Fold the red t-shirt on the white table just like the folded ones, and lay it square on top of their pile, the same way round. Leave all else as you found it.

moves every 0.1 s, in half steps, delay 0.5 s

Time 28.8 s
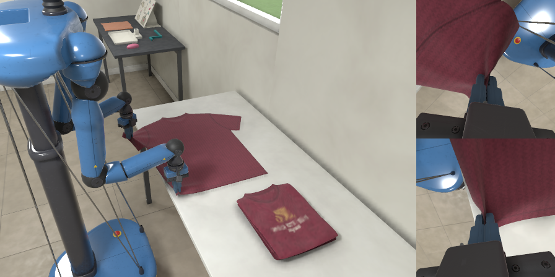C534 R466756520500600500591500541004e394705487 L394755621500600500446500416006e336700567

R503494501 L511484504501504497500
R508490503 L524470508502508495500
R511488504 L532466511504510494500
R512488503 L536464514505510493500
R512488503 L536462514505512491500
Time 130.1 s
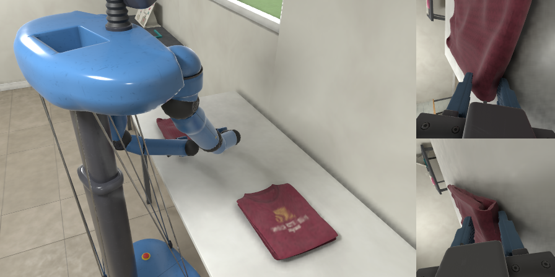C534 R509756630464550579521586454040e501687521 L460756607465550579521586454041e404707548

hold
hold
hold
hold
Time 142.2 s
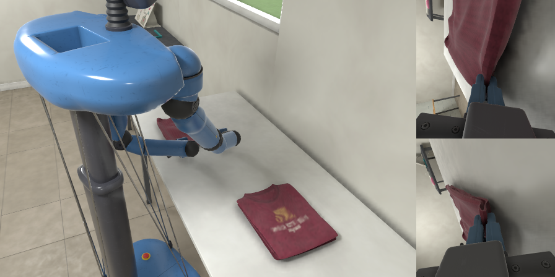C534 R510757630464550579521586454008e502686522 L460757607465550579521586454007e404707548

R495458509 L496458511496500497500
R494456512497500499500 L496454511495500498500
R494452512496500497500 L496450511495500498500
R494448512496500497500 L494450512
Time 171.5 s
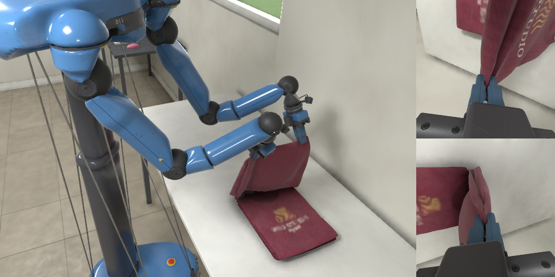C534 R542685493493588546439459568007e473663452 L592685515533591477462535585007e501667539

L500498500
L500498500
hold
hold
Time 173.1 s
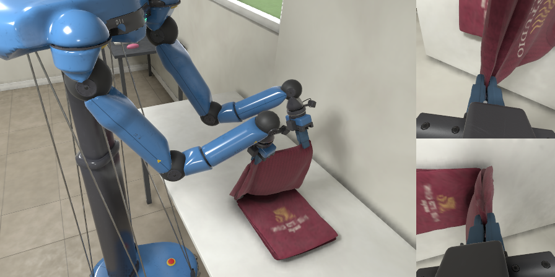C534 R543686487500593538440470574007e472664451 L593686509532592479461533586007e503666536

R500502491496502495500 L500502491
L500502496
hold
hold
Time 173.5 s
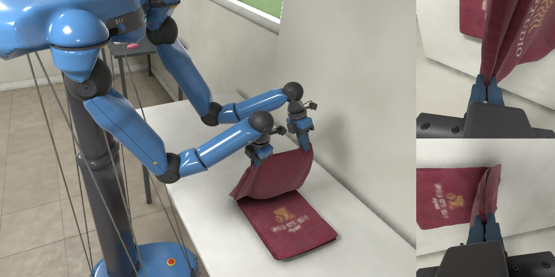C534 R543687483507594533440478577007e468666451 L593687506532593480461532586007e503665534

hold
hold
hold
hold
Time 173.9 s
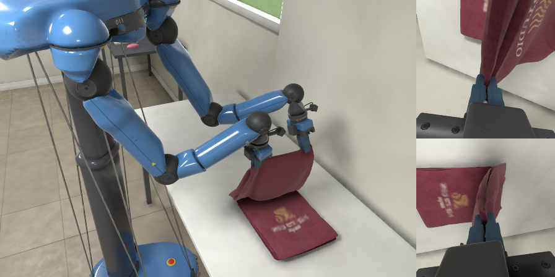C534 R543687482509595530441481578007e467667450 L593687504532593480461531587007e503665533

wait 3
R504496494 L504496498
R508494489 L508494494503498501500
R512494488499502498500 L510494493503496501500
R514494487 L510494493500496500500
R514494487499500498500 L509494491
R514496487498500496500 L509494491500498500500
R511496486 L510496493500496500500
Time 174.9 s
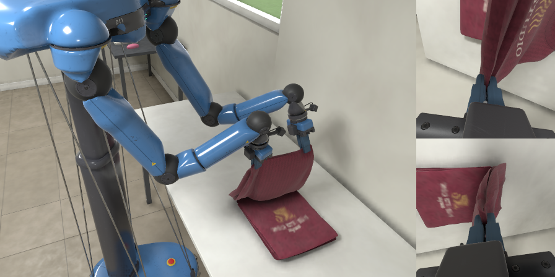C534 R543687481509595530441481578007e467667450 L593687504532593480461532587007e503665533

R509496487498500496500 L510496493
R508498489496500497500 L508496494499498498500
R507498492496500497500 L505498496
L501500497502498499500
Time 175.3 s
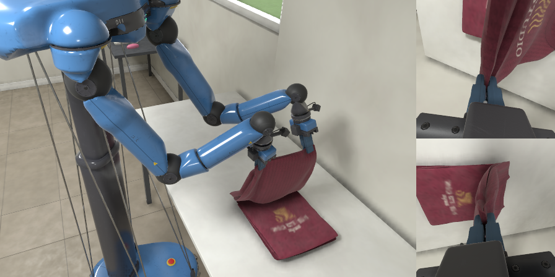C534 R546686478510595530441482579007e469666450 L595686502532593482459531586007e506663532

hold
L500498500
hold
hold
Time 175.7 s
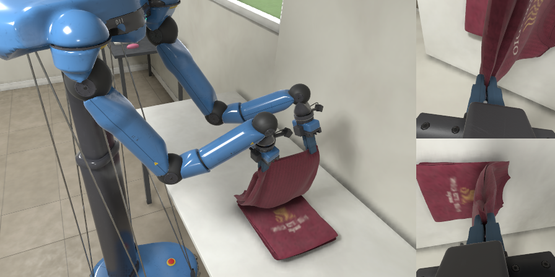C534 R548686476512595528441484579007e470665449 L597686501532593482457531585007e507662531

hold
hold
hold
hold
R503508492501500502500 L502508495
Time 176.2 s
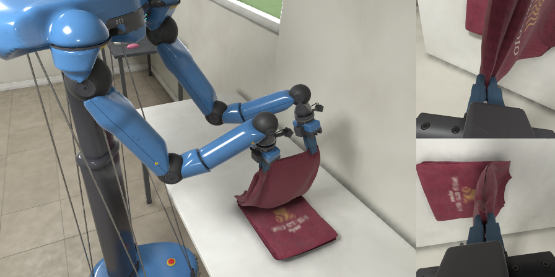C534 R549686475513595528440485579007e470665449 L598686500533593483456531585007e508662530

R506518488502500504500 L506518488501502502500
R508524485504500503500 L509524482503502501500
R509526482504502503500 L511526481503500501500
R510530480503502505500 L512528479503500501500
R511532481503500507500 L512530479
R510532480505500506500 L512534479503502501500
R512534479504500505500 L513534476
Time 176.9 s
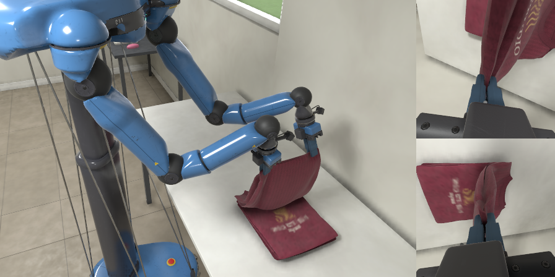C534 R550688474511595529441483579007e471665448 L599688499532593483457530585007e508662530

R513536476503500507500 L515534475
R513536476503500507500 L513536476502502499500
R513536476505500506500 L513536476503502501500
R511536477505500506500 L512534474501502502500
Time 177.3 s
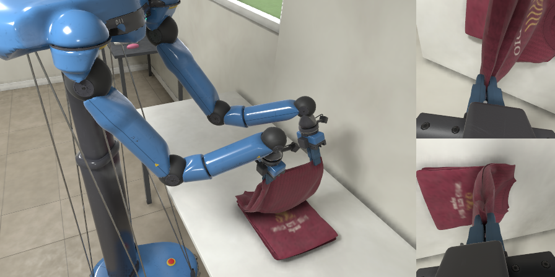C534 R552695470507595531442478578007e472664446 L601695494531594485457528586007e509660528

R511534477503500507500 L513534476
R512532479503500505500 L514532478
R511530481504500505500 L512530479501502502500
R510524484504500505500 L508524480
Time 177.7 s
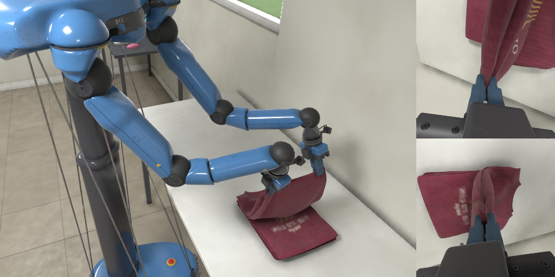C534 R555703464502594535443473577007e475663443 L604703489530594486458527587007e512658525

R504514489 L504512489
L501504497
hold
hold
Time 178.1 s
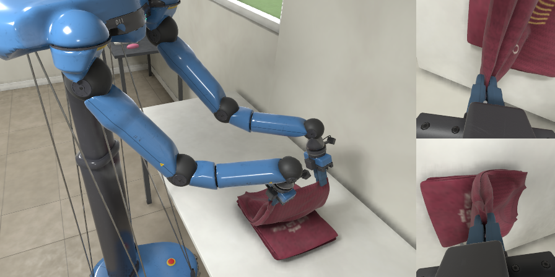C534 R558711460497593538444467576007e479659441 L608711483529595485458526587007e516653522

hold
R500500500
hold
hold
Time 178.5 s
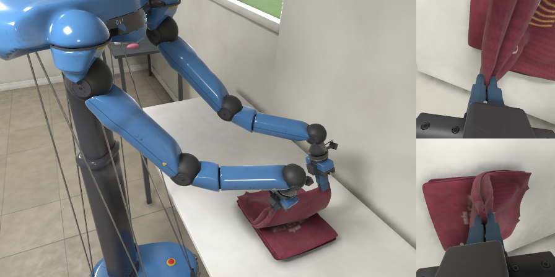C534 R559714458496592539445465576007e482657439 L609714481528595486459526588007e518650520

hold
hold
hold
hold
hold
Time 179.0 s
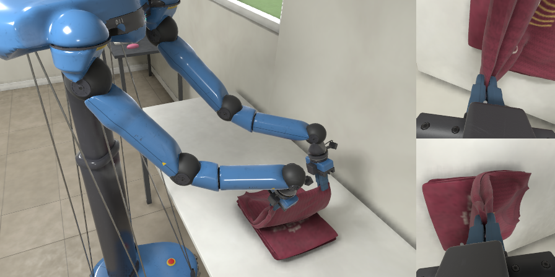C534 R559714458496592539445465576007e481657439 L608714481528595485459526587007e518650520

R499500503 L499498503 B501499499
R499500507 L497498508
R497500508 L496500511 B502498499
R496498511 L494500512 B503497499
R494498514 L495500513500498500500 B504496498
R494500516 L494500516 B505495498
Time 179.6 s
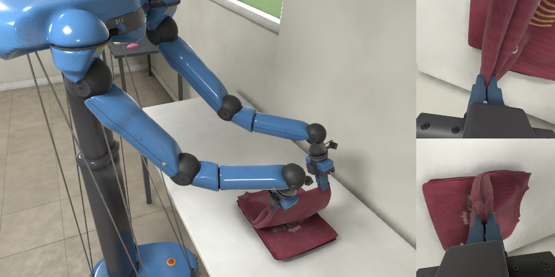C534 R559714458496592539445465576007e481657439 L608714481528595485459526587007e518650520

R493500519501498502500 L494500520 B506494497
R494498520 L493500523 B506494497
R493500523 L492500526500498500500 B507493496
R491500527500498500500 L490498529 B508493496
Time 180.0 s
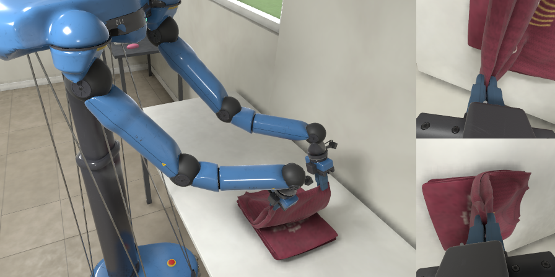C534 R559714458496592539445465576007e481658439 L608714482528595485459526588007e518652520

R490498529 L488498530 B508492496
R490500529 L490500534500498500500 B508491496
R489500532500498500500 L489500537 B509490496
R489498532 L486498536 B510491495
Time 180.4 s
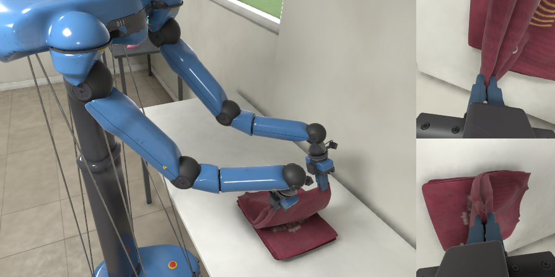C534 R559714458495592539445465576007e482659437 L608714481528595485459526587007e517655518

R490498534500498500500 L487500537501498502500 B511490495
R489500537 L488502539501496502500 B511489495
R490500538500498500500 L489500541 B511489495
R487500537 L485500543502498499500 B511489494
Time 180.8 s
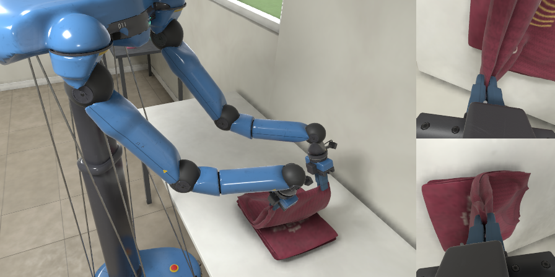C534 R558714458495592539445465576007e481660434 L608714482528595485459526587007e516659517

R488498539500498500500 L485498543 B512489494
R486498540 L484498545500498500500 B512488494
R486498540503498501500 L486500545500498500500 B512488494
R486500540503496501500 L486502545 B512488494
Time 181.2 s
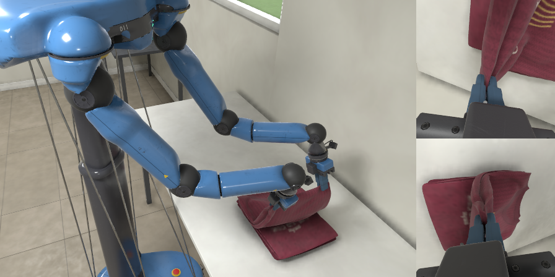C534 R559714458495592539445465576007e481661431 L608714481528595485459526587007e516662514

R487500542 L486498545500498500500 B512488494
R489500541500498500500 L484500545500496500500 B512488494
R489498541 L484500545 B512488494
R486498540500498500500 L486500545501498502500 B512489495
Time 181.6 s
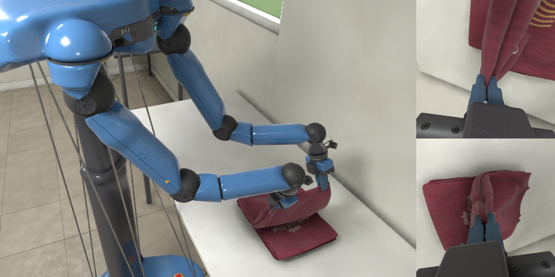C534 R558714458496592539446465576007e482662427 L608714481528595485459526587007e515666510

R486500540 L487498542501498502500 B511489495
R490500538500498500500 L486500540500498500500 B511489494
R489498537 L487500542502498499500 B511489494
R488498535500498500500 L486498540502498499500 B511489495
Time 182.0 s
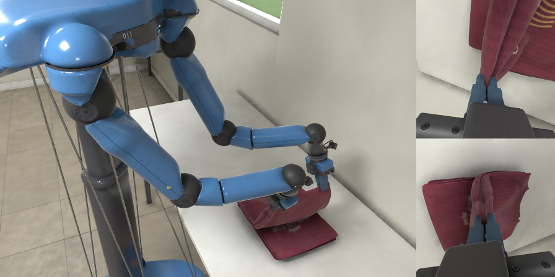C534 R559714458495592539445465576007e482663422 L608714481528595485459526587007e514669506

R488500535 L488500539500498500500 B510489495
R490500534500498500500 L489500537500498500500 B509490495
R491498531 L488500535 B509491496
R490498529500498500500 L487498533500498500500 B509492496
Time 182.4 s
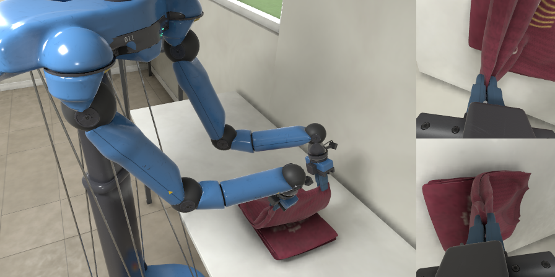C534 R559714458495592539445465576007e483663418 L608714481528595485459526587007e514671501

R492500529 L490498529 B508492496
R492500526 L493500528 B507493496
R491498522502498499500 L492500526501498502500 B507493497
R492498520 L491498522 B506494497
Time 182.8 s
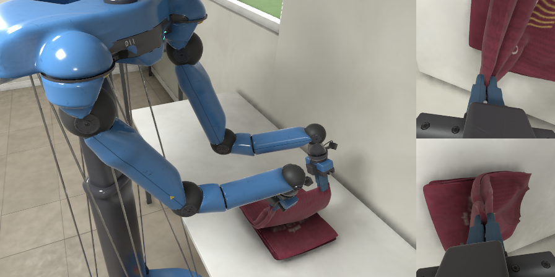C534 R558714457495592539445465576007e484663415 L608714481528595485459526588007e513672497

R495500518 L492500520 B505495498
R494500516 L494500516 B505496498
R495498513 L496498515 B504496498
R498498510 L497498512502498499500 B503497498
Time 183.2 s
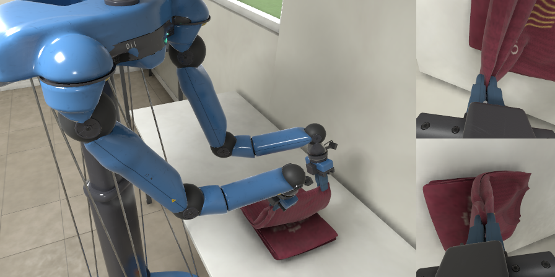C534 R558714458495592539446465576007e484663412 L608714481528595485459526588007e513673494

R499498507 L497500508 B502498499
R498500505 L496500506500500500500
hold
R498498501498498501500
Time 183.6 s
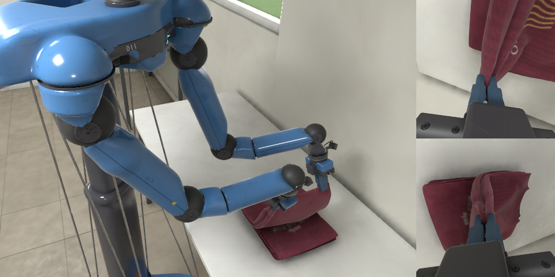C534 R558714457496592539445465576007e485663410 L608714481528595485459526588007e513673491

R498498501
R498500501500500500500
hold
hold
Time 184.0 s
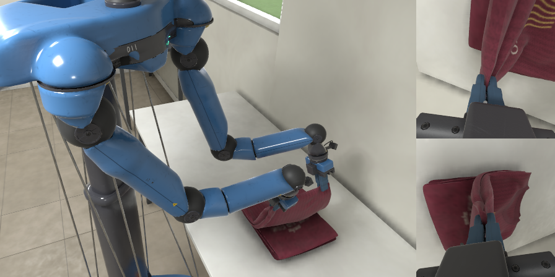C534 R559714457496592539446465576007e485663409 L608714481528595485459526588007e513674490

hold
R500498500
hold
hold
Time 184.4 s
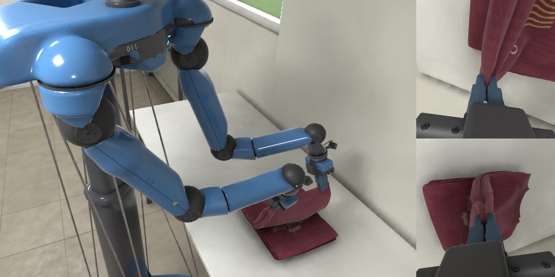C534 R558714458495592539445465576007e485663409 L608714481528595485459526588007e513674490

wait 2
R503508492 L503508492503500501500
R506520486498502501500 L506518486504500503500
R511526481496504500500 L511524481504500505500
R512526479 L513526481505502506500
R512528479497504499500 L512528479505502506500
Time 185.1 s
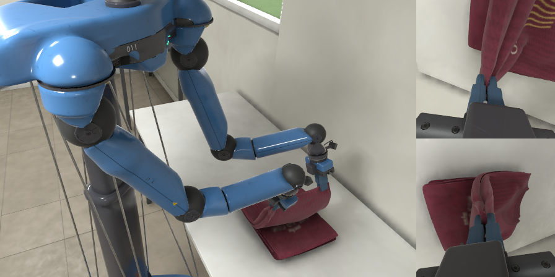C534 R558714458495592539445465576007e485663409 L608714481528595485459526588007e513674490

R510530480496504500500 L512530479505500506500
R510530480496504500500 L511530477505500506500
R511530477495504498500 L511530477507502505500
R511532477495504498500 L511530477506502504500
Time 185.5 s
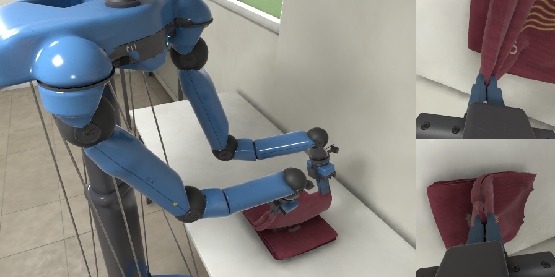C534 R560717455496593537446466577007e486663409 L609717478526596487458523588007e515673489

R512532479495504498500 L512530479504500505500
R512532479495506498500 L512530479505500506500
R512530479495506498500 L512530479507502505500
R511530481495506498500 L510530480506502504500
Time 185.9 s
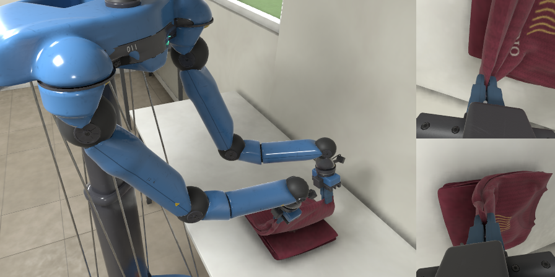C534 R562724451497594535448468579007e488662408 L612724474521597491458517589007e520671487

R509528482494506496500 L510528480504500505500
R509526482494504496500 L509526482504500505500
R508524485494504496500 L508522485504500503500
R507522488496506497500 L507520488504500503500
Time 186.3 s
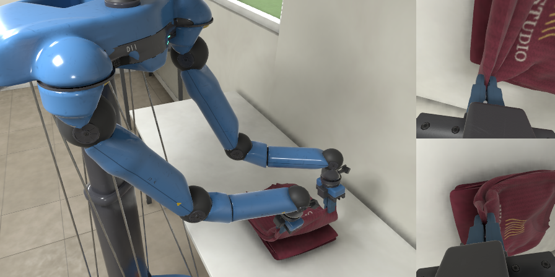C534 R565731446499595531450472582007e490661407 L615731469517598495458512590007e526668484

R504518489496504497500 L507518488504500503500
R503510492 L503510492
L501502497
hold
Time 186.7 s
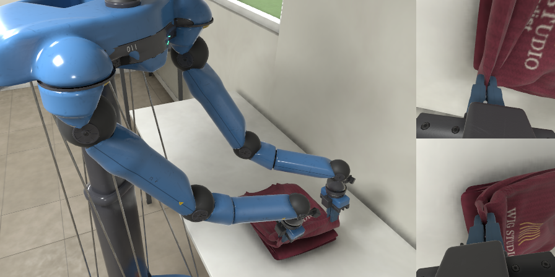C534 R567738442502596527453477585007e492659407 L617738464513599499459507591007e533664480

hold
R501504497504502503500 L501504497504502500500
R504510494509502505500 L503508492509502500500
R506510490512500503500 L504510489510500497500
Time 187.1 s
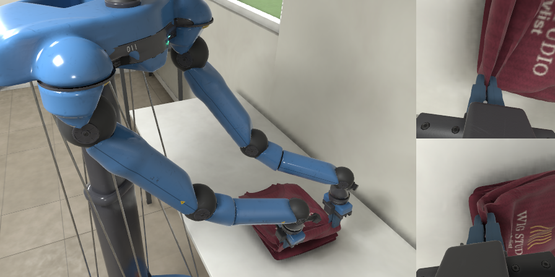C534 R568742439504597525455480587007e493658407 L619742462511599501458504591007e537660478

R506508488512500501508 L504508489508500498508
R504504489 L505506491
R502500490502502499519 L505500491502500499519
R504498489501502497500 L505498491498498496500
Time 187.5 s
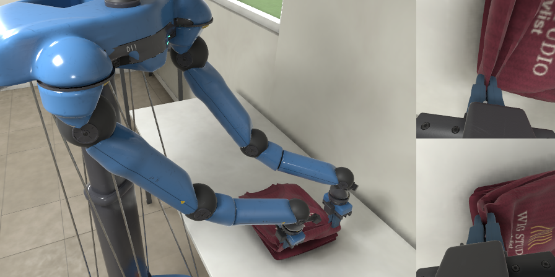C534 R568742439503597526455479587007e493658406 L618742462511599502459503591007e538660478

R506498488501500497507 L504498489497500495508
R506498488 L505498487497500495500
R506496486 L506496484497500495500
R507498483498502496500 L507496483497500493500
